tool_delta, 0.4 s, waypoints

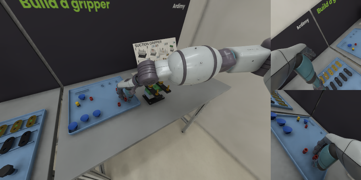R -60 415 387, -3 100 2, -78 -4 63, 23, tips 21 36 153, 33 80 155, 9 79 154. L -619 88 113, 0 100 0, 26 0 -97, 119, tips 21 14 152, 30 -130 154, 6 -130 154. Base. Head -15 42. Camera 445, 0 67 75, 100 0 0

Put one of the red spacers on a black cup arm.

R500500500500500500489t500505500i500494500m500495501 L500500500500500500500 B500500500 E501500
